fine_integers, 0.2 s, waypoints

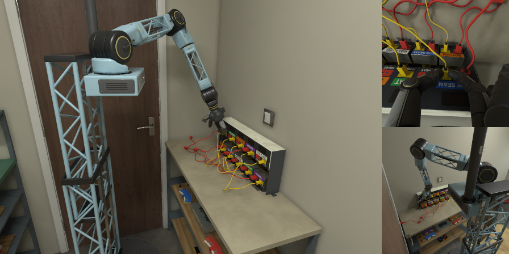R 656 346 187, 39 10 -92, -26 97 -1, 7, tips 0 -15 175, 30 126 156, 0 15 177, -30 117 164. Base. Camera 286 -1076 737, 11 94 -34, 99 -11 2
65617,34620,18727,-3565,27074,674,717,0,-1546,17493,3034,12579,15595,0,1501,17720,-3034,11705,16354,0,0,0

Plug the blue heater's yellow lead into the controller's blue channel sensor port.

65123,34505,18749,-3653,27118,694,2895,0,-2687,17345,3034,12760,15389,0,2342,17640,-3034,12153,15908,25,0,-4
